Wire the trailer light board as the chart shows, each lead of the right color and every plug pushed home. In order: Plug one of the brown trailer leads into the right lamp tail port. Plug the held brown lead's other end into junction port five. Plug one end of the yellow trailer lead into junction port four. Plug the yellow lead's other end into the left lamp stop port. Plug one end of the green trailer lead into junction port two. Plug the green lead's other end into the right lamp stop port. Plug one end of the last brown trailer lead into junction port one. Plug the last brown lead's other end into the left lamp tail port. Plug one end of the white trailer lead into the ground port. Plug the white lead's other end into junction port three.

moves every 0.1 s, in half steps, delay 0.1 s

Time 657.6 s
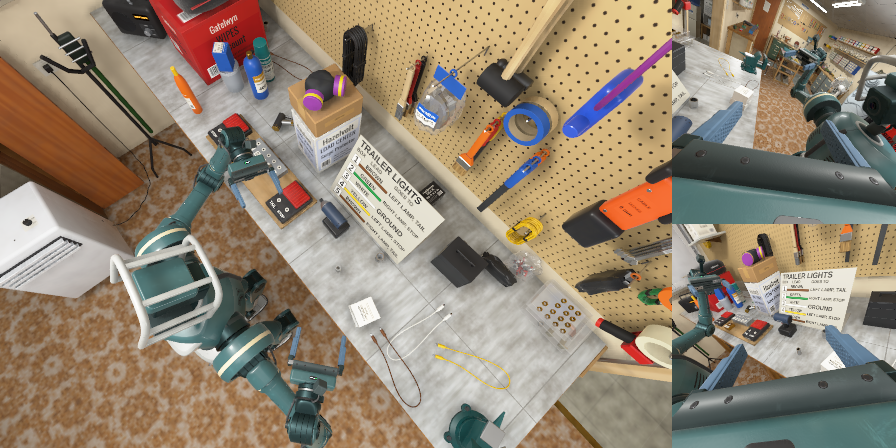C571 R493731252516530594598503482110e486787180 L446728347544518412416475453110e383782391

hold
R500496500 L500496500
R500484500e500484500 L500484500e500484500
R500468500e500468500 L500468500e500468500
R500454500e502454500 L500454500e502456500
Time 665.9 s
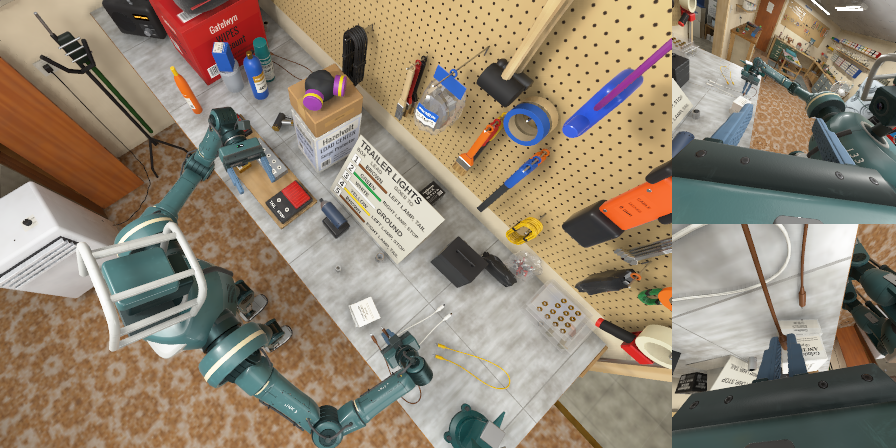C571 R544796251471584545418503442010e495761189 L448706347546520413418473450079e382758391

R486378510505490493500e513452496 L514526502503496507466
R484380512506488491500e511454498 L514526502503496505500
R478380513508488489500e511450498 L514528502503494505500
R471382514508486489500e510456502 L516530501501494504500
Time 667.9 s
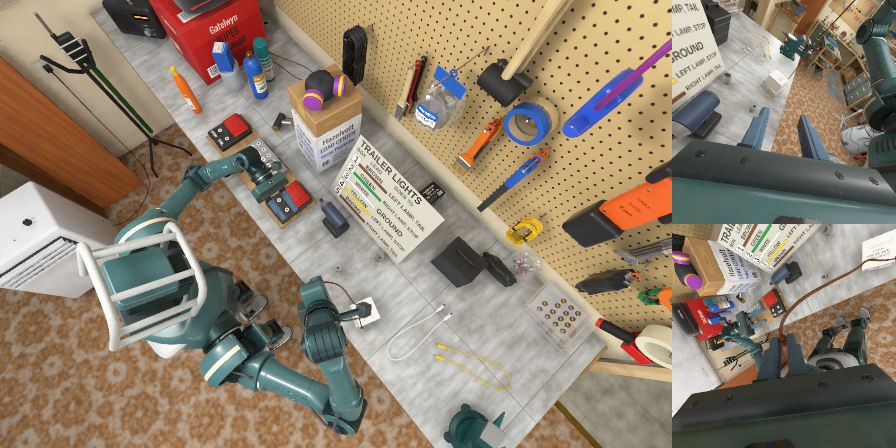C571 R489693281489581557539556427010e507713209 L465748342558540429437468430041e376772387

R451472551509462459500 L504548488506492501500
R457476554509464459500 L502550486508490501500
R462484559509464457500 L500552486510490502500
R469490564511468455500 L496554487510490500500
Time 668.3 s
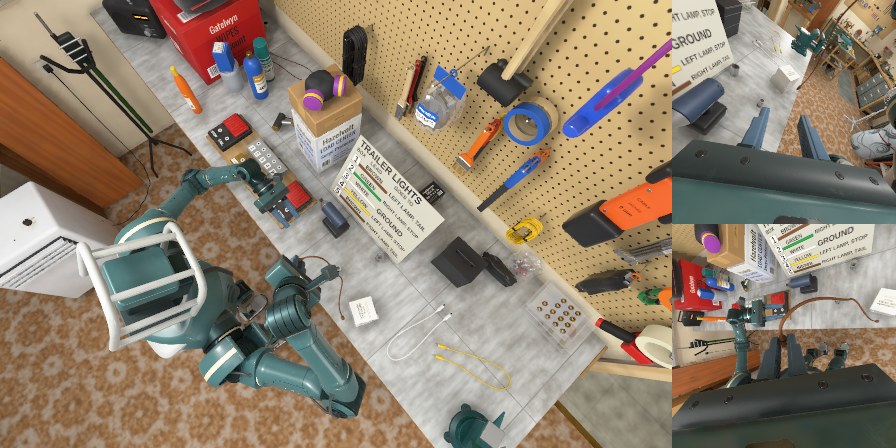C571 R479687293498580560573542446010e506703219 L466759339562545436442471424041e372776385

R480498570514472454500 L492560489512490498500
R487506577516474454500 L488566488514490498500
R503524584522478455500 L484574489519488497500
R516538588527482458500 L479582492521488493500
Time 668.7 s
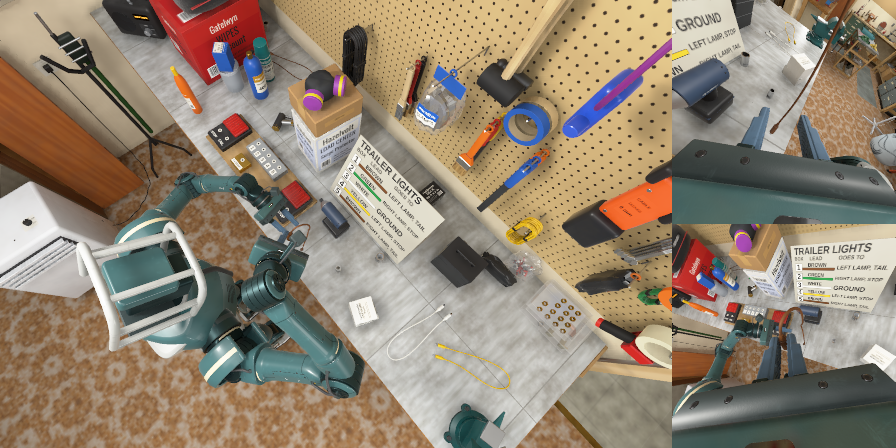C571 R475688309511572569593516468010e506700230 L464773336567550446448479417041e365780383

R523550571526488468500 L476576496522492491500
R522556548521494481500 L476566498522494491500
R516550525514498490500 L482550499517496495500
R509538510507500497500 L490534500511498498500
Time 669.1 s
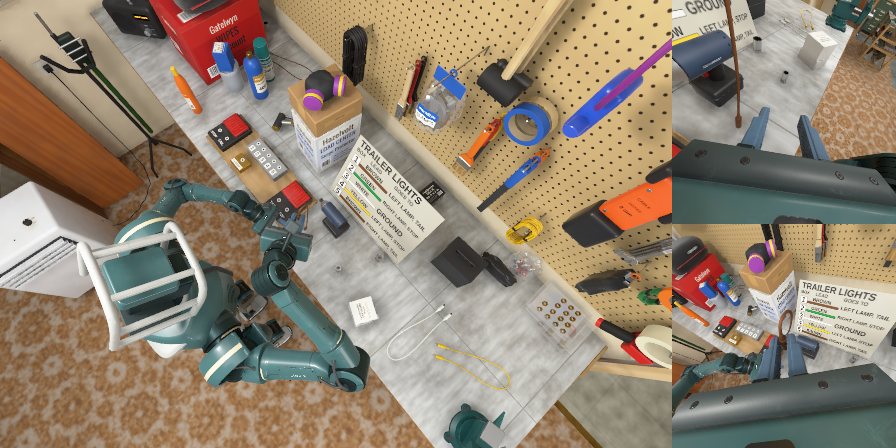C571 R479698322518557580597501477010e510709231 L460787336573554458453495412041e353785380

R501522504 L496516501504498499500
R500508502500500500500
L500500500500500500500
hold
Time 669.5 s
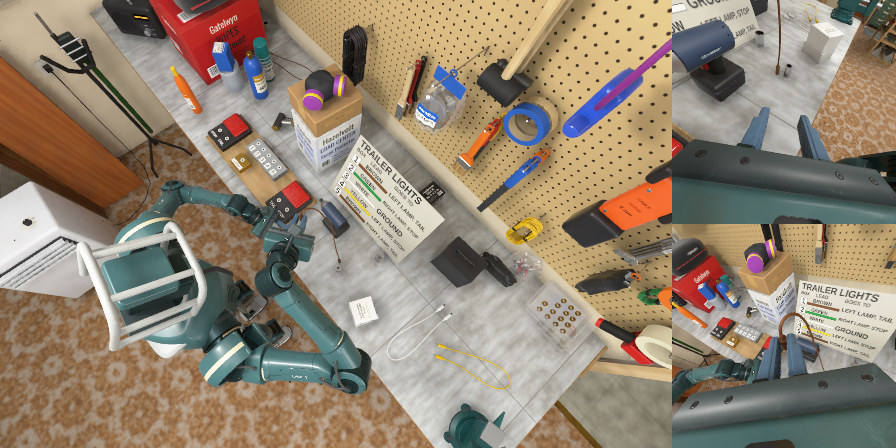C571 R479703324519555582597500477010e511712230 L459792336574555461454500411041e350786378

L500500500
hold
hold
hold
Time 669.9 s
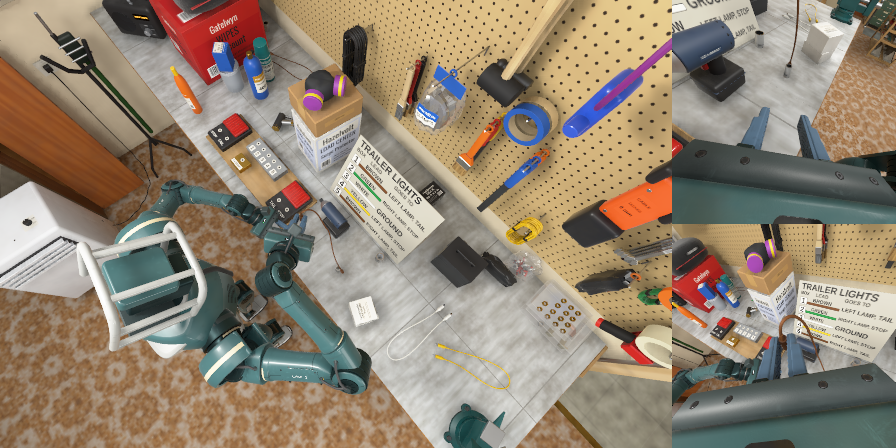C571 R479703323519555582597500477010e511712230 L459792336574555461454500411041e350786378

hold
hold
hold
hold
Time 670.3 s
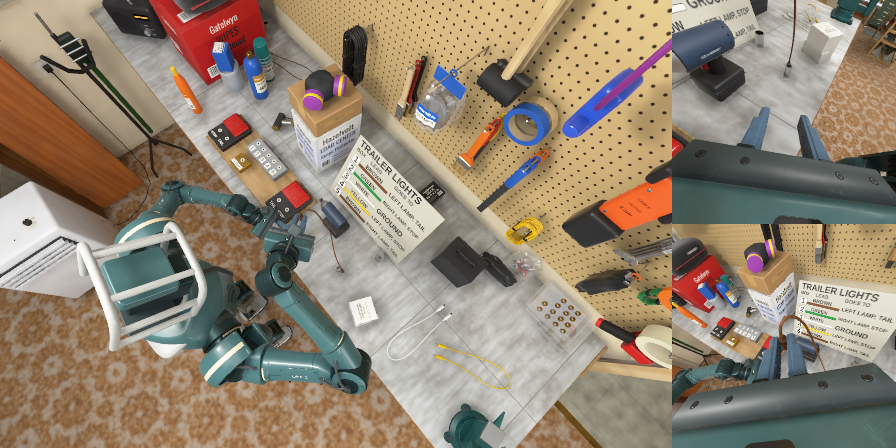C571 R480703323519555582597500477010e511712230 L459792336574555461454500411041e350786378

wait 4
R539498472
R576498446
R585498437
R576496444
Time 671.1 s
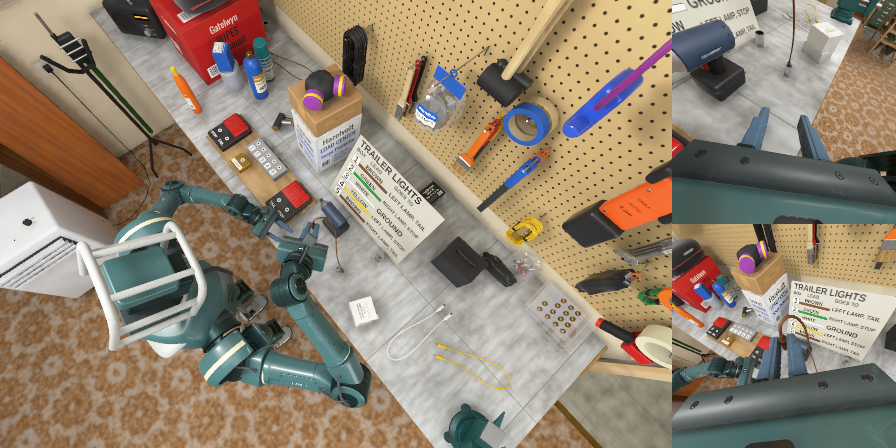C571 R490703316519555582597500477010e511717222 L459792336574555461454500411041e350786378

R562494455
R551492464
R537484474
R523472484
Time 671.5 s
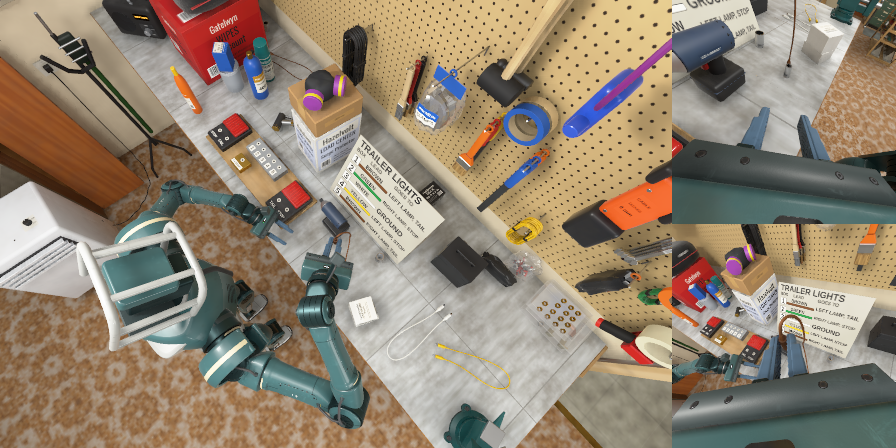C571 R503701306518555582597500478010e510723210 L459792336574555461454500411041e350786378

R511458492
R502448498500500498500
R498444500
R498444500
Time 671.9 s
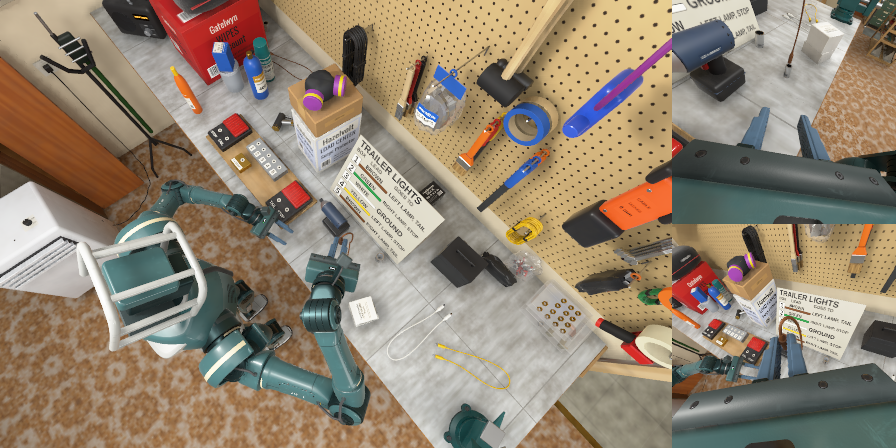C571 R505691305519555582597500478010e510719212 L459792336574555461454500411041e350786378

R498456502
R497470504
R490486511
R479496517
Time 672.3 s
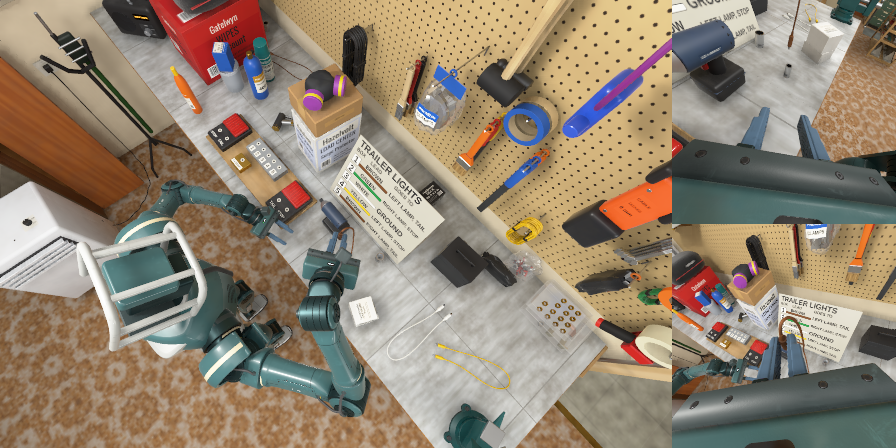C571 R504683305519555582597500477010e510714218 L459792336574555461454500411041e350786378

R468500523
R461500528
R456500531
R454500533
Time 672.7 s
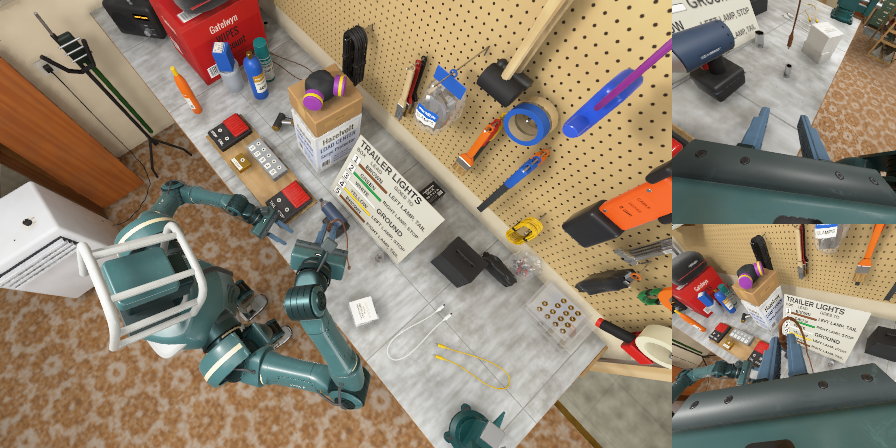C571 R498683310519555582597499477010e510711222 L459792336574555461454500411041e350786378

R452500535
R452498535
R454500533
R459500530
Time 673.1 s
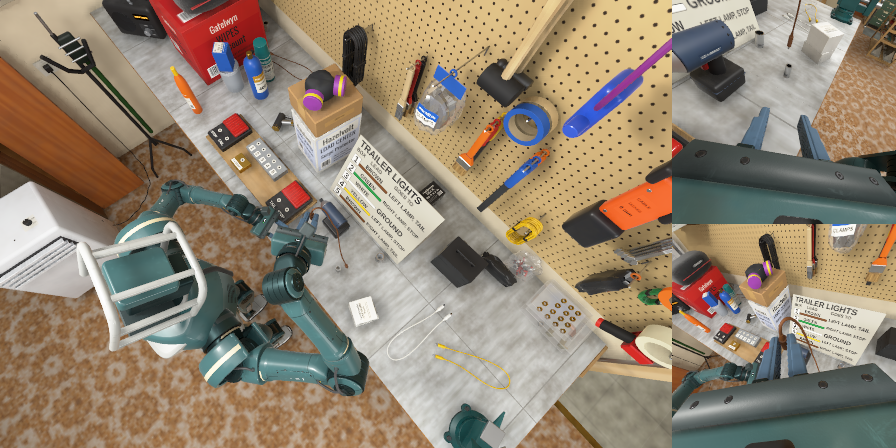C571 R487683318520555581597499477010e509706230 L459792336574555461454500411041e350786378

R468500523
R475504518
R484514512
R493522505
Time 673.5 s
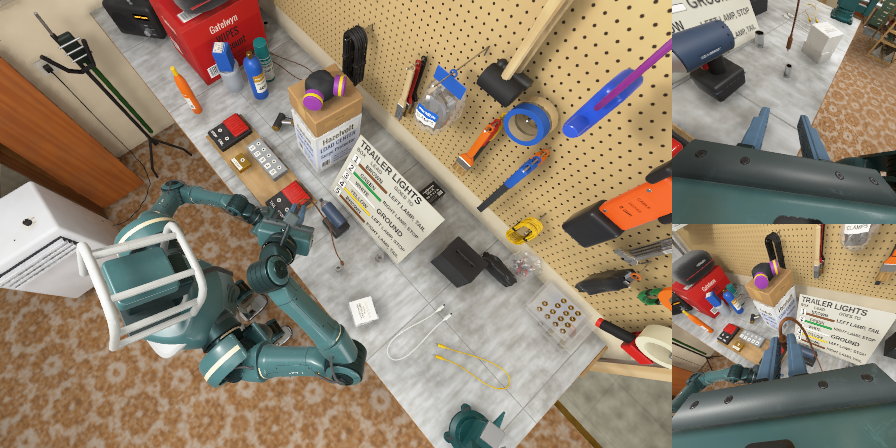C571 R480683323520554582597499477010e507703235 L459792336574555461454500411041e350786378

R500532500500500502500
R500540500
R500546500e509522481
R500550500
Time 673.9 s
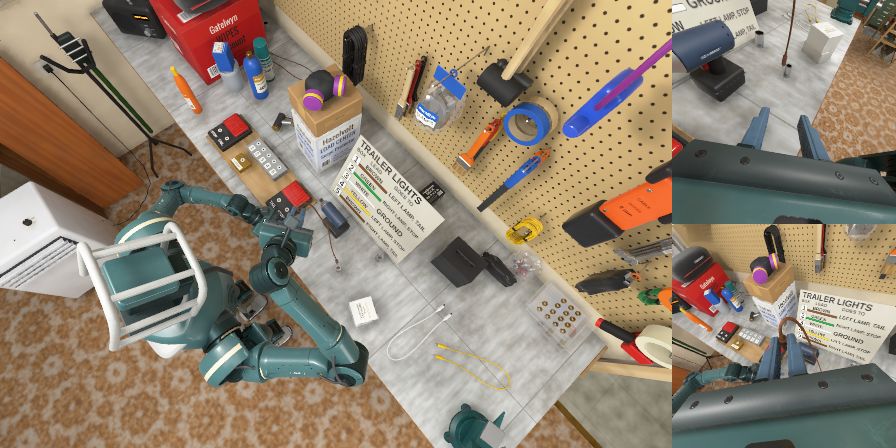C571 R480690323519555582597500477010e509706234 L459792336574555461454500411041e350786378

R500554500
R500554500
R502534500
hold
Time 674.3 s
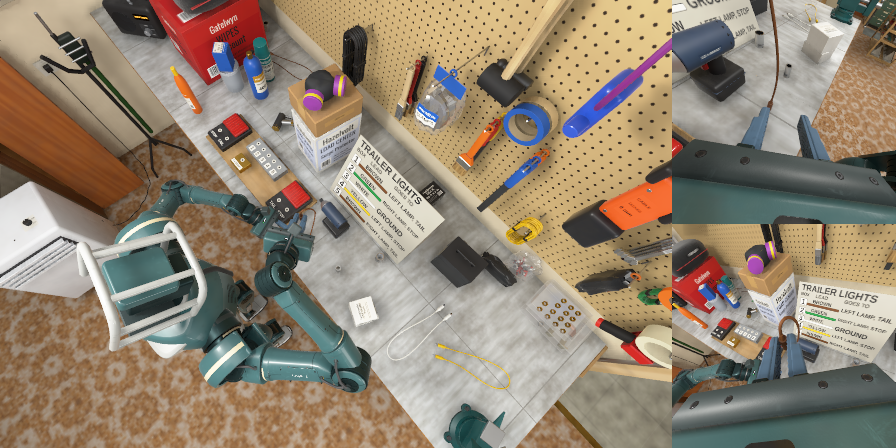C571 R480702323519555582597500477010e511712231 L459792336574555461454500411041e350786378

hold
hold
hold
hold
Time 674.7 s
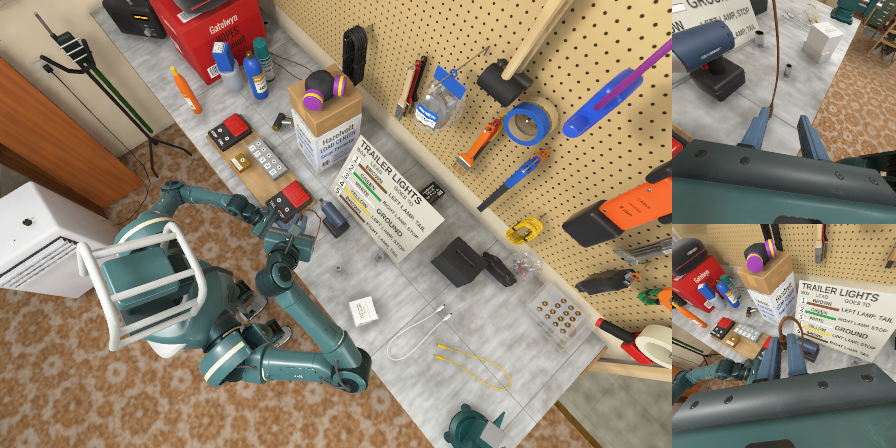C571 R480703323519555582597500477010e511713230 L459792336574555461454500411041e350786378

hold
hold
hold
hold
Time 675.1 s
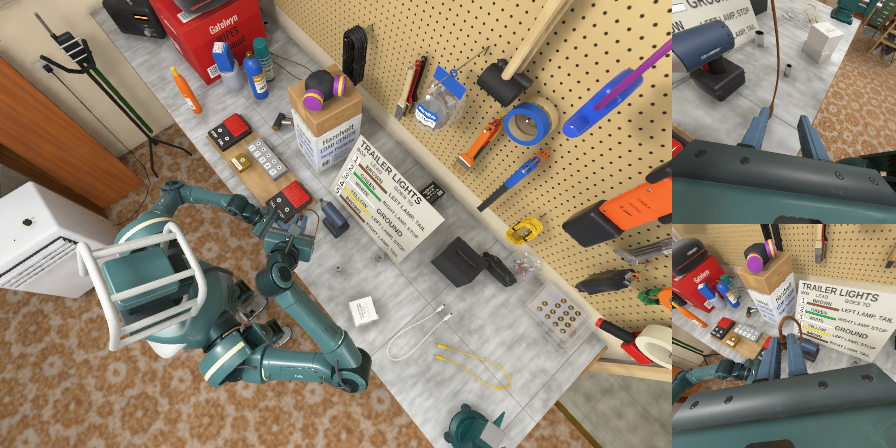C571 R480703323519555582597500477010e511713230 L459792336574555461454500411041e350786378

hold
hold
hold
hold
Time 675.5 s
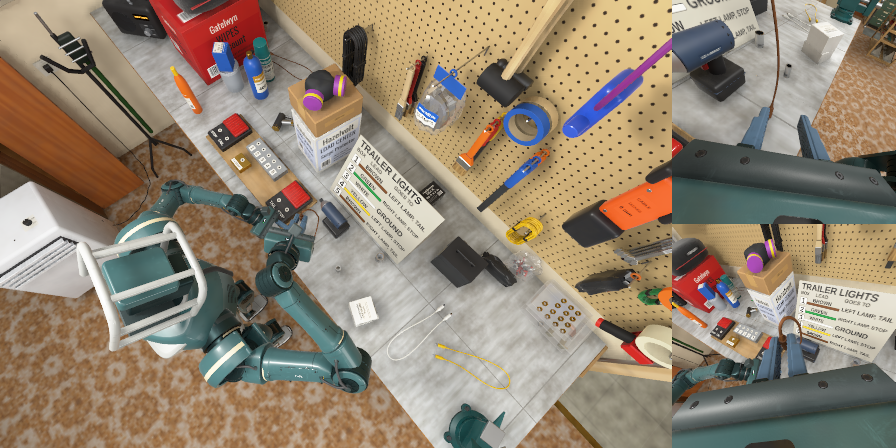C571 R480703323519555582597500477010e511713230 L459792336574555461454500411041e350786378

hold
hold
L512512500505500505500
L524526500513500510500
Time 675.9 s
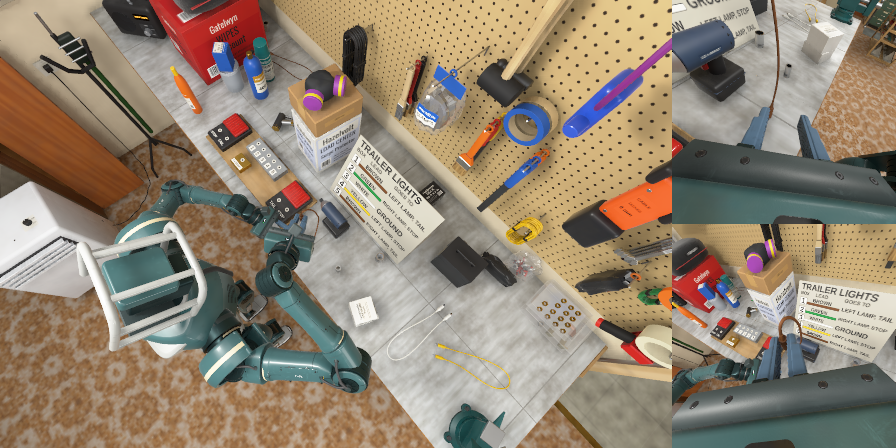C571 R480703323519555582597500477010e511713230 L459792336574555462454500411041e350786378

L536542500518496515500
L541554499521492520500
L541560497521490522500
L539560496521488520500
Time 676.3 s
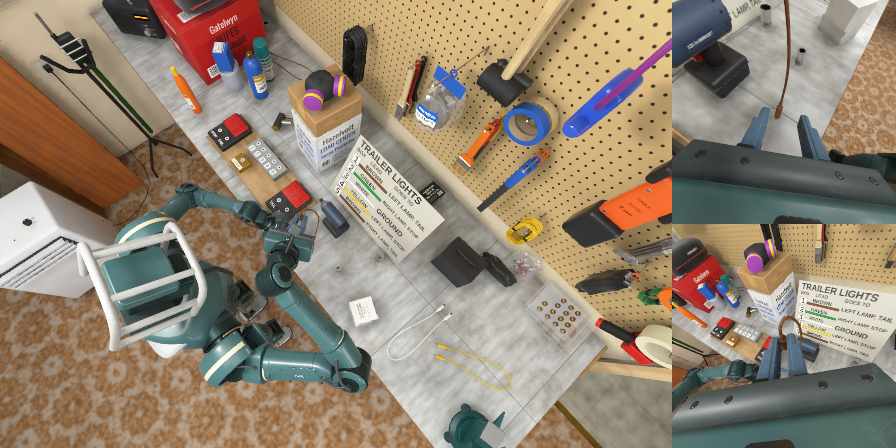C571 R480703323519555581597500477010e511713230 L467802335567569472457506410041e362789377

L531552495517488517500
L525542494512490512500
L519530495507494507500
L513520496504498503500
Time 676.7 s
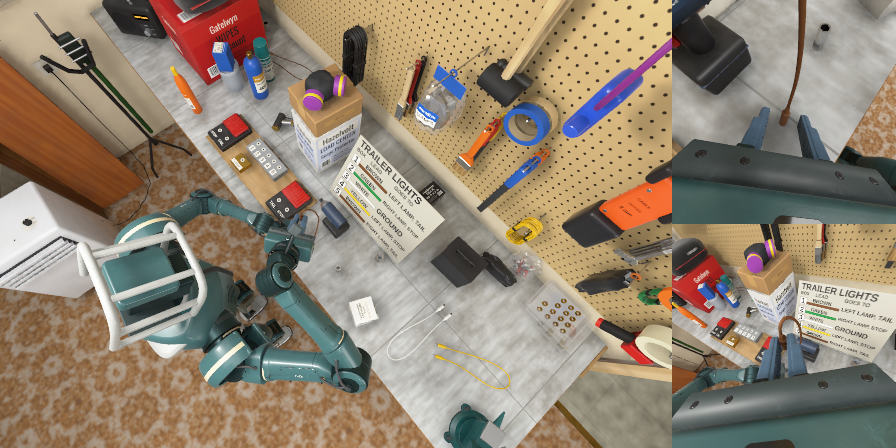C571 R480703323519555582597500477010e511713230 L474813334561578486463512408041e374792372

L506510499
hold
hold
hold
L498496500500500500460
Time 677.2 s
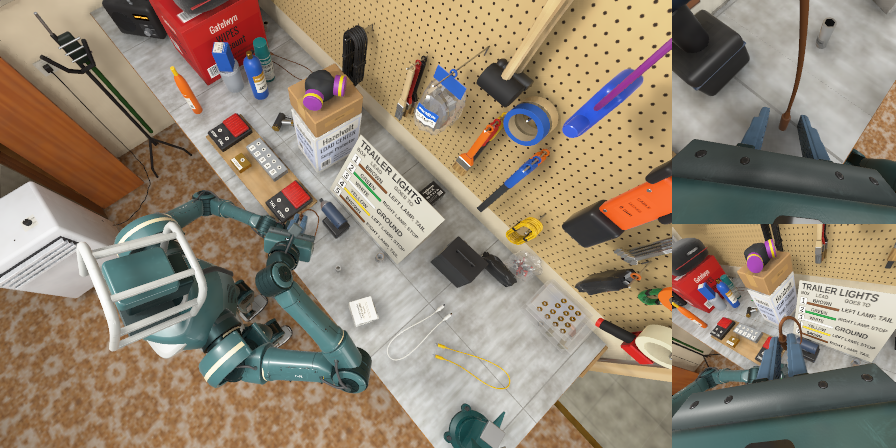C571 R480703323519555582597500477010e511713230 L475815334560579487463513408041e376793370

L496494499
L496494499
hold
hold
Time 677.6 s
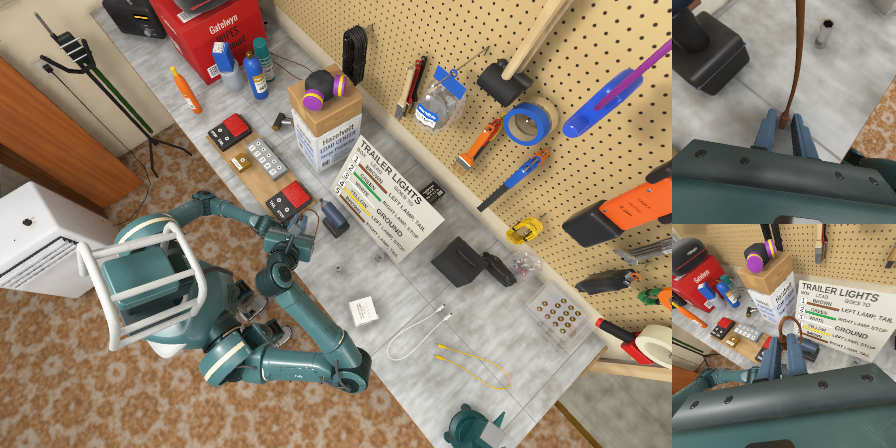C571 R480703323519555582597500477010e511713230 L474814334560579487463513408018e376793371

hold
hold
hold
R492510513500498500500 L498480498493506491500
R482522525 L494460497487512482500
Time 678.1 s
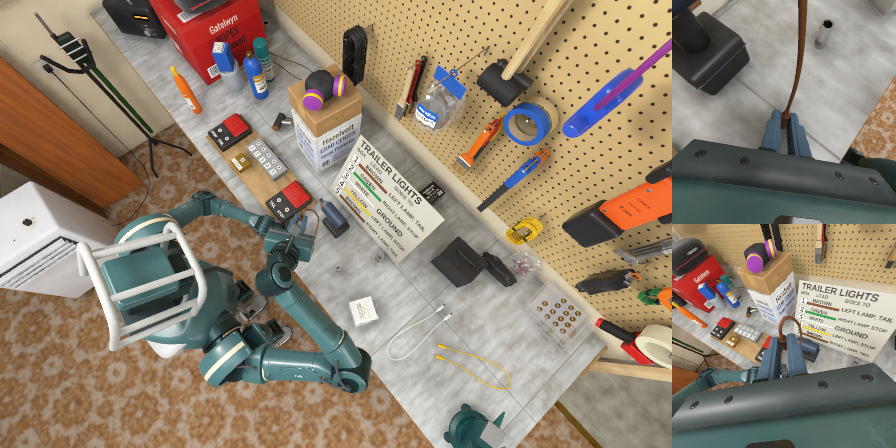C571 R480703323519555582597500477010e511713230 L474814334560579487463513408011e376793371

R478528533498496500500 L486456498483518469500
R478528533 L480460497478522460500
R479524531498496502500 L473464502479522456500
R479524527 L470468507483520455500
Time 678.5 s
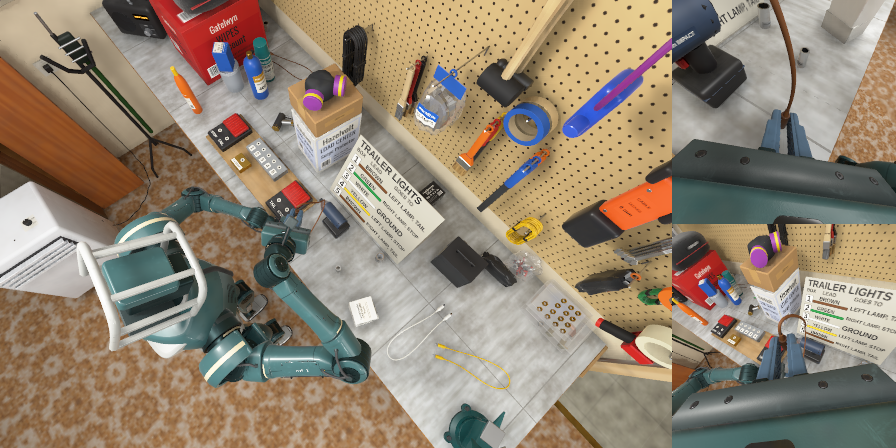C571 R476708330517555581598500480010e511713236 L472805333573562469454510412011e363791374

R484522526500498500500 L469470513487514457500
R484518522500498500500 L473474518490508464500
R487516518 L474478520495504469500
R487514518500498500500 L476480524496500473500e455482501
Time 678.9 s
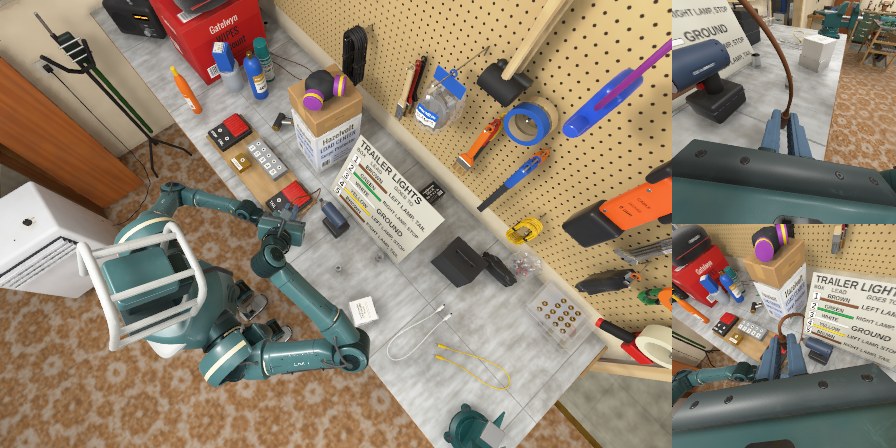C571 R472713335515556581598500481010e511714242 L465799336583533456449517416011e347786377

R487514518 L475478526498496477500e455492491
R487516518500498500500 L474476534500492478500
R482520523498496500500 L467470551502482478500
R479522529 L462466569502472478500
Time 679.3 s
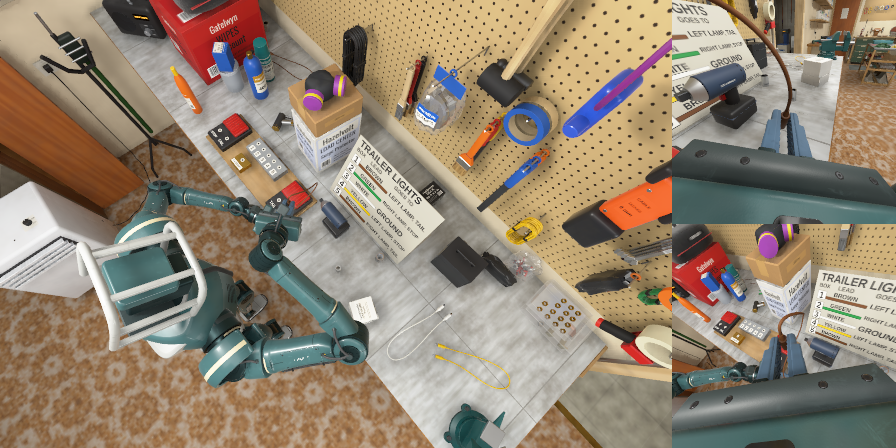C571 R469716339514556581598500483010e511715246 L460794342589516457454525414011e336784376

R477522529500498500500 L464466581501460484500
R479522527 L470468584498452489500
R484518522500498500500 L478472575495454495500e479406553
R487514518 L482482570494456501500e496416550
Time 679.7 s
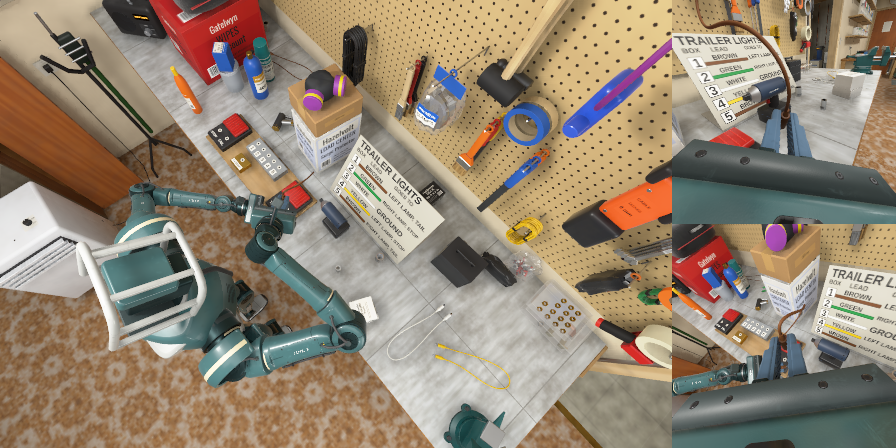C571 R464721345513557581599500485010e510715253 L452786358599505484483529406011e323777374

R487512516502498500500 L485490577491452507500
R485512516 L487496579486448510500
R487512516500498500500 L487498577484446512500
R489512516500498500500 L490502573482446511500
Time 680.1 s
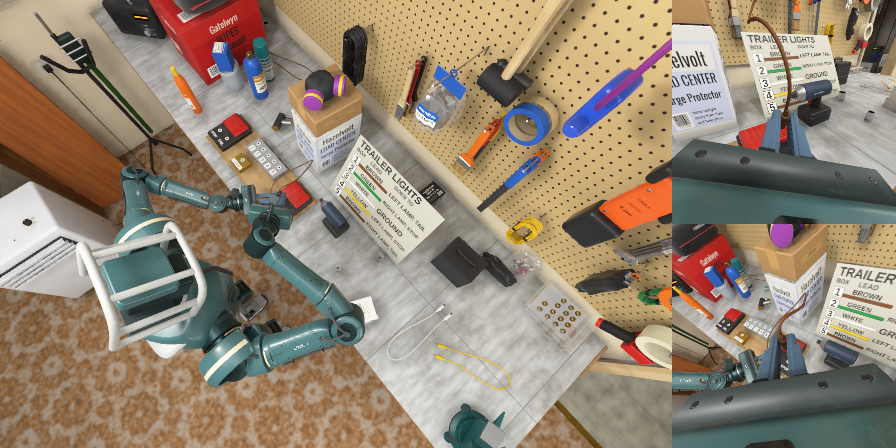C571 R461724349512556582599500486010e509716257 L449783375598508519517522404011e323764382

R488512514e496500512 L493506570478446513500
R488512514502498500500e496500510 L495510566476448512500
R488510514 L498514562476448512500
R490512514500498500500 L500518559474450510500
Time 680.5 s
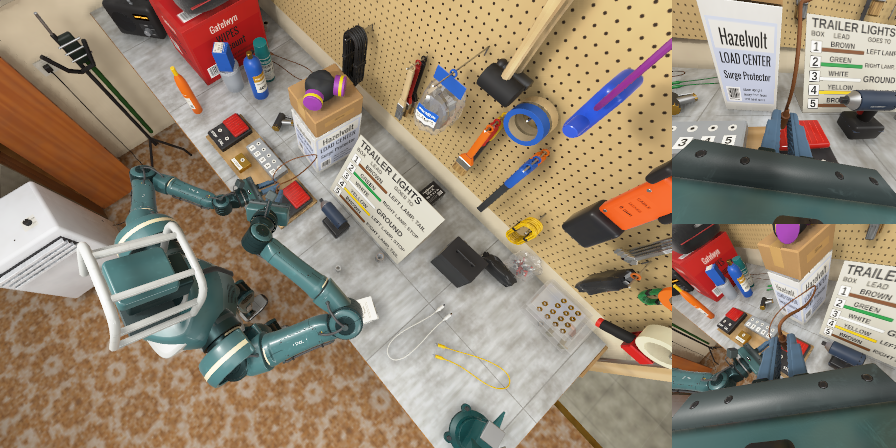C571 R458727353511556582599500487010e508717260 L447784390582523553552511415011e331768384

R489512516 L502520549476456508500
R490510514502498500500 L502522539481464507500
R490510513 L503520529485474506500
R490510511 L505520521489482504500
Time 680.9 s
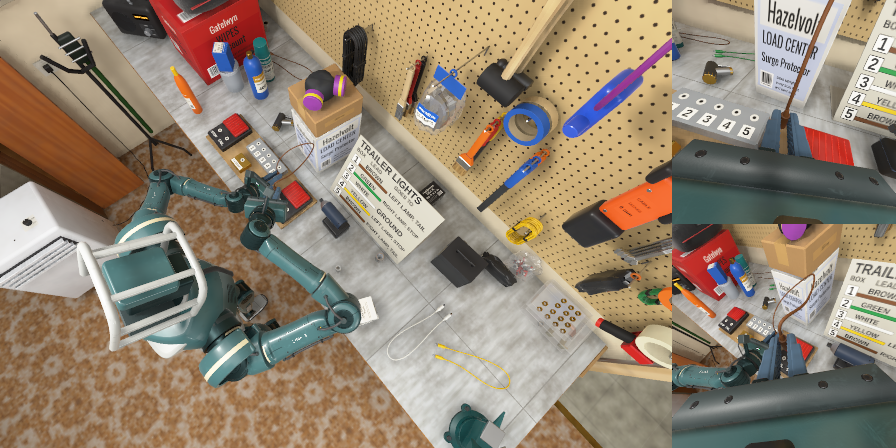C571 R456729356510556583599500488010e507718264 L448789401559539571576502435011e344776384

R493506507 L502512512
R497502504 L499504504
hold
hold
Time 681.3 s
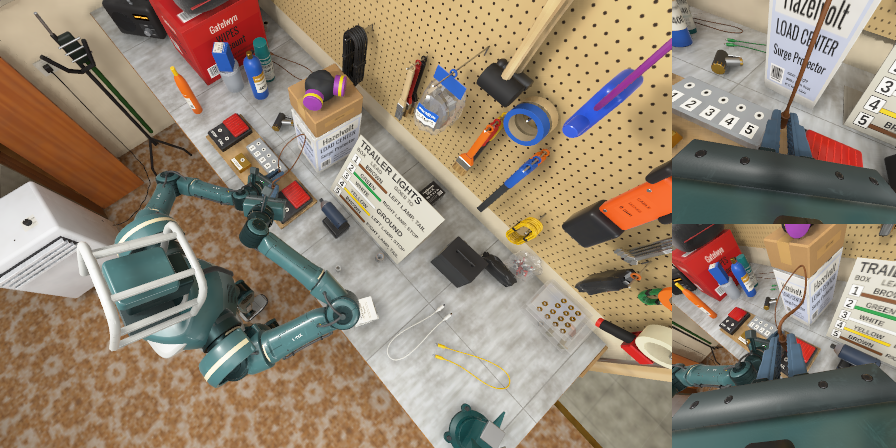C571 R454731358509555583599500489010e506718266 L448791404553544573581500442011e348778384

L500500500500498500500
hold
L499500506
L497498516
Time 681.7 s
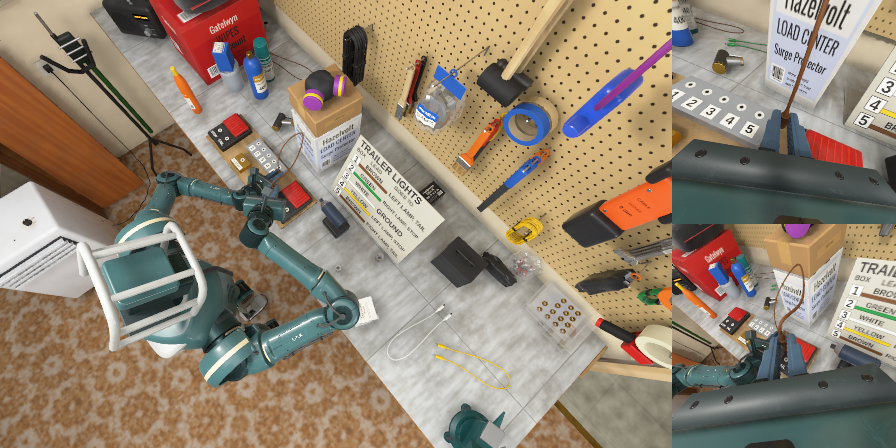C571 R454731358509555583599500489010e506718266 L448792404552544574582500442011e348778384

L495500528
L490510537
L487516540
L488516537
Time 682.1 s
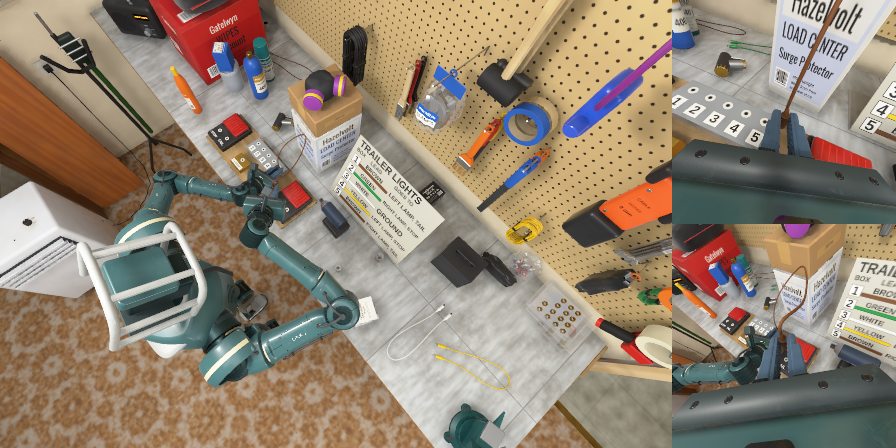C571 R455731358509555583599500489010e506718265 L447792409552543574582500442011e345776384

L492514527
L493512515
L497508508
hold
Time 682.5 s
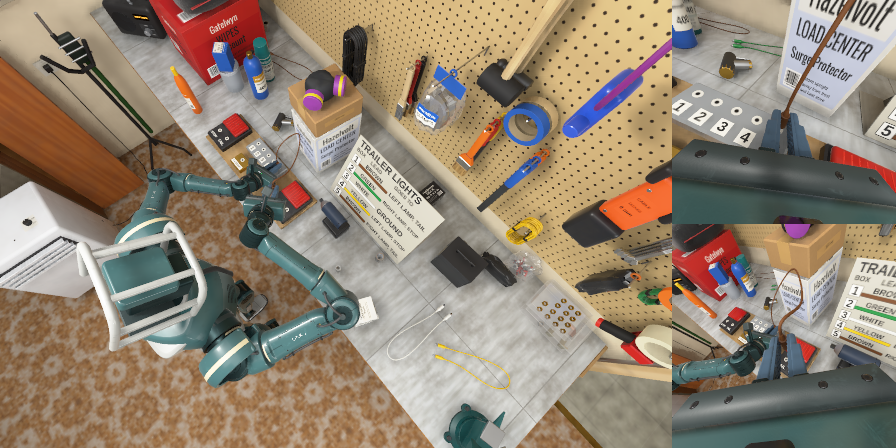C571 R454731358509555583599500489010e506718265 L445795415552543574582500442011e342774384

hold
L500500500
hold
hold
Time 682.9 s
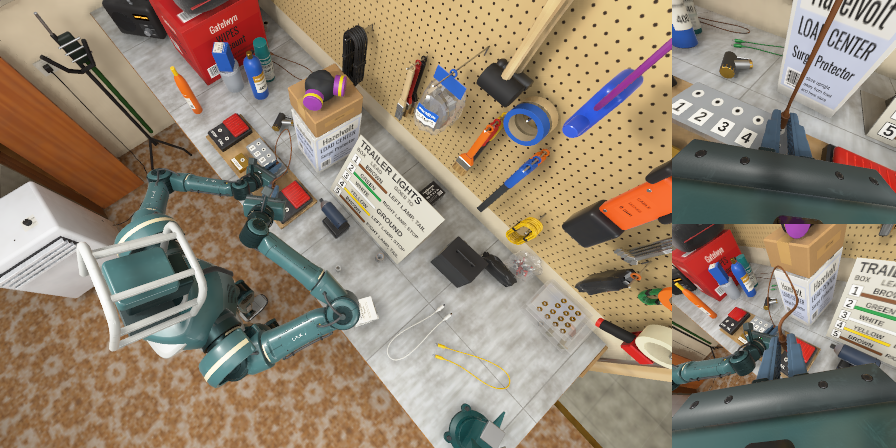C571 R455731358509555583599500489010e506718265 L445796416552543574582500442011e341774384

L500502500
L500504500
L500508500
L500512500
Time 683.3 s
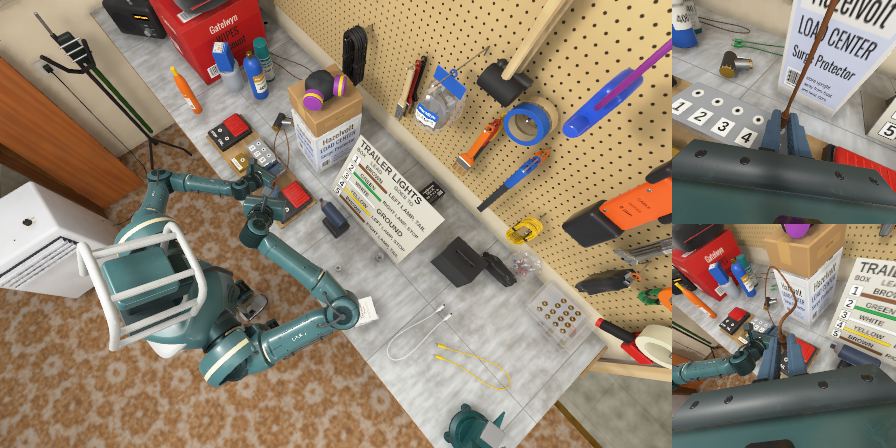C571 R454731358509555583599500489010e506718265 L445796416552543574582500442011e341774384

L500512500
L500512500
L500514498
L500516498
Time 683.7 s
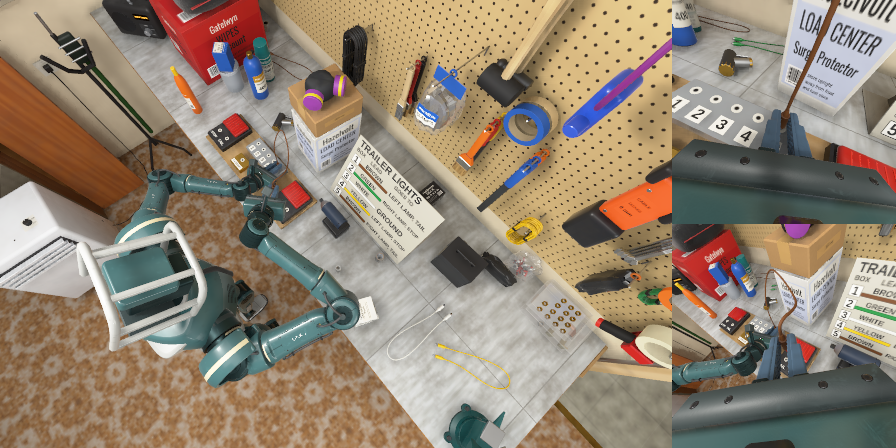C571 R454731358509555583599500489010e506718265 L445798416552543574582500442011e341775384

L500518498
L500522498
L500526498
L500524498
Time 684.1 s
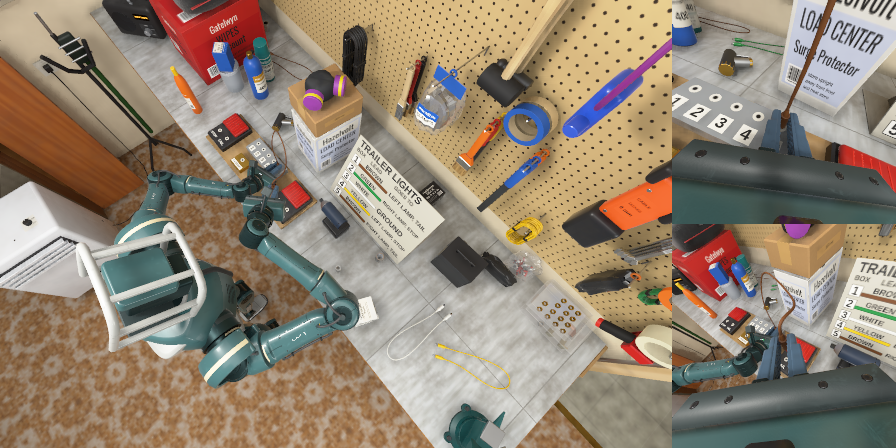C571 R454731357509555583599500489010e506718265 L445799416552542574582500443011e341776383

hold
hold
L500522498
L500526498
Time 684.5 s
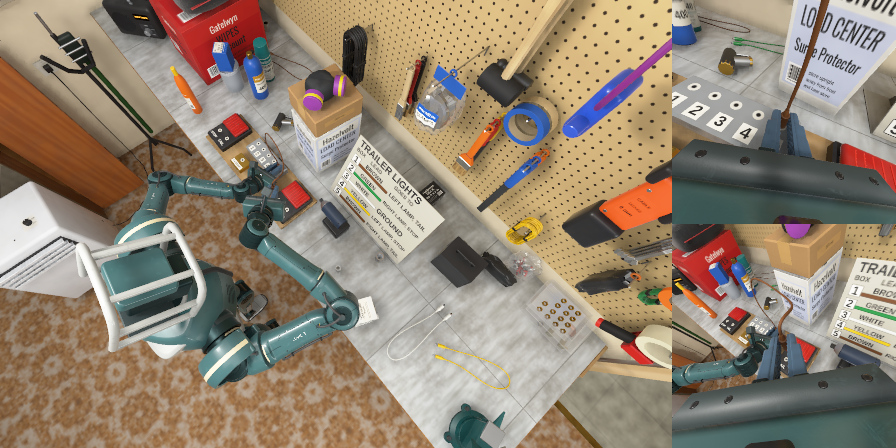C571 R454731357509555583599500489010e506718265 L445800416552541575582500443011e341776383

hold
hold
hold
L500512500498500502500
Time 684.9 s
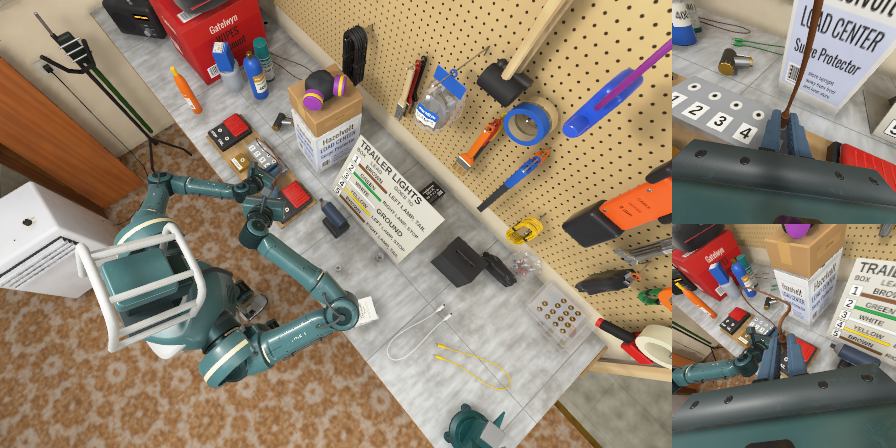C571 R454731357509555583599500489010e506718265 L445800416552541575582500443011e341776383

L500500500500500500500
L500496500
hold
hold
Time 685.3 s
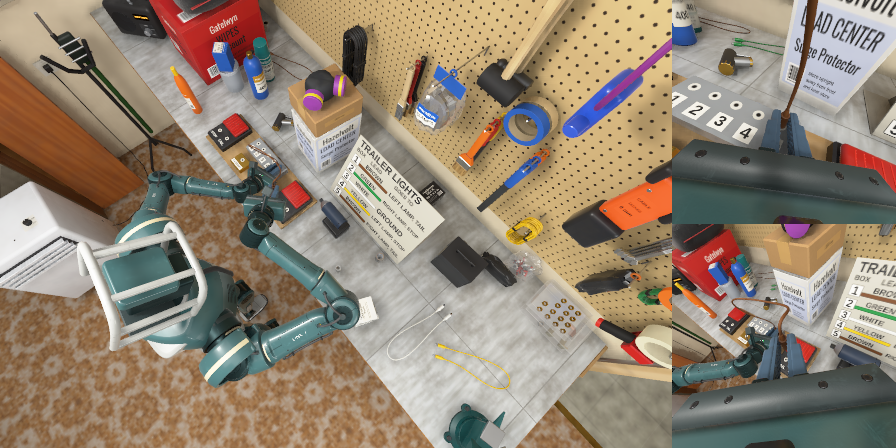C571 R455731358509555583599500489010e506718265 L445800416552541575582500443011e341776383

hold
hold
hold
hold
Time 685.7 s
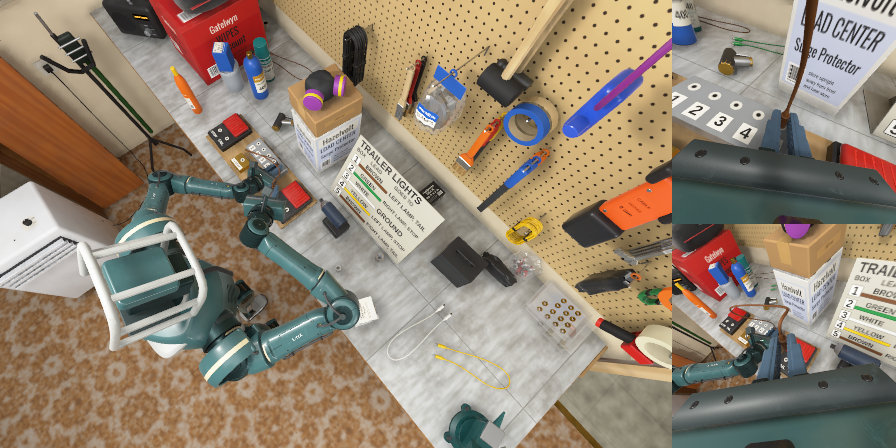C571 R455731358509555583599500489010e506718265 L445800416552541575582500443011e341776383

hold
hold
L500500500500500500500
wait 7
L500500500500500500515
L500500500500500500511
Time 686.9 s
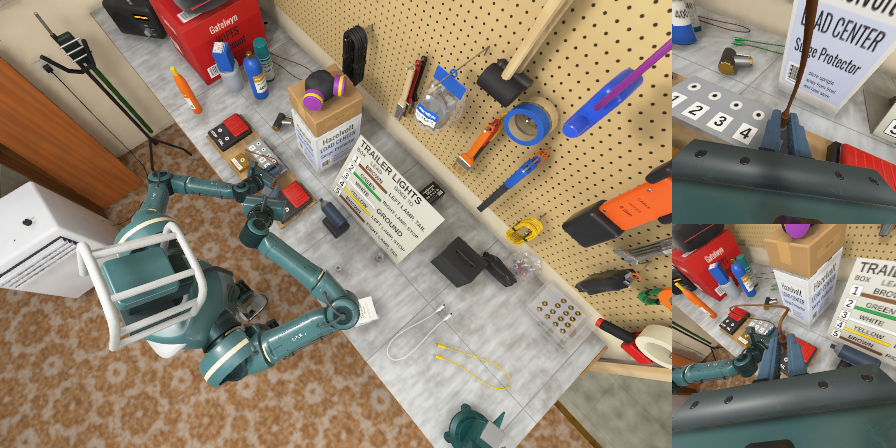C571 R454731358509555583599500489010e506718265 L445800416552541575582500443011e341776383

hold
hold
L498500498
R502502498 L492482485502502500500
R505506497500502500500 L485460467501504504500
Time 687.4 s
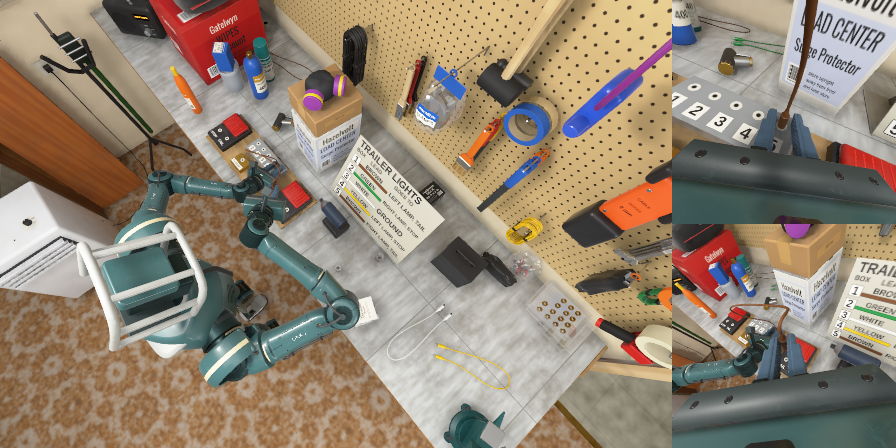C571 R455731358509555583599500489010e506718265 L445800416552541575582500443022e341776383

R505512493500506500500 L483438453500510510500
R508520491500506500500 L487418443499518516500
R505532493500506500500 L493406444499524520500
R499544496498506500500 L498400451498526522500
